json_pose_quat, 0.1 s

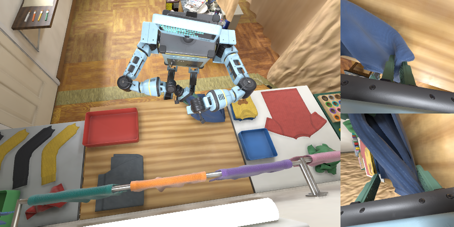R 384 97 834, 14 82 -55, 16 -56 -81, 79. L 488 100 875, -28 5 -96, 26 -96 -13, 13. Base. Camera 982 -28 1835, -43 -3 -90, -11 99 2
{"right": {"position": [0.384, 0.097, 0.834], "rotation": [0.465, -0.879, -0.036, -0.100], "gripper": 0.079}, "left": {"position": [0.488, 0.100, 0.875], "rotation": [0.047, -0.979, -0.140, 0.139], "gripper": 0.013}, "base": [0.000, 0.000, 0.000]}

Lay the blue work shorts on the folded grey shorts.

{"right": {"position": [0.376, 0.096, 0.833], "rotation": [0.465, -0.879, -0.037, -0.099]}, "left": {"gripper": 0.006}}
